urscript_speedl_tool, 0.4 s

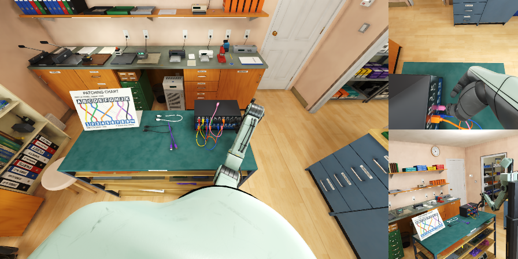R 265 672 568, -51 66 56, 66 71 -23, 8, tips 19 37 148, 21 76 150, 8 52 89, -13 48 79. Base. Head 30 52. Camera 1676, 0 79 62, 100 0 0

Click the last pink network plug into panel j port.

speedl(in_tool([0.015, -0.116, -0.019, -0.51, 0.11, -0.41]), a=5)
rq_move(237)
set_thumb([0.000, 0.000, 0.000])
set_index([0.000, 0.000, 0.000])
set_middle([0.000, 0.000, 0.000])
set_ring([0.000, 0.000, 0.000])
set_base([0.000, 0.000, 0.000])
set_head([0.00, 0.00])
